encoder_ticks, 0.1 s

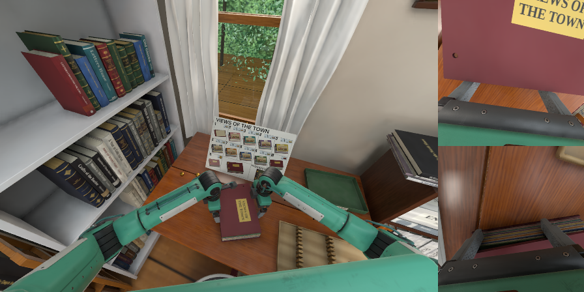R joints 20 39 -45 105 -133 85 -47, 472 -200 33, 0 13 -99, -100 -1 0, 110. L joints 36 13 -68 93 41 -90 -23, 470 -18 35, -1 -12 -99, -100 -1 1, 110. Torso joints 738. Base. Head -6 45. Camera 137 18 775, 70 -9 -71, -10 -99 2
2273,2493,1538,3242,538,3014,1514,110,2456,2199,1277,3104,2511,1029,1782,110,738,0,0,2048,1980,2561

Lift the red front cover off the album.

2315,2433,1511,3207,537,3033,1460,110,2428,2245,1302,3156,2495,1030,1846,110,737,0,0,2048,1979,2563
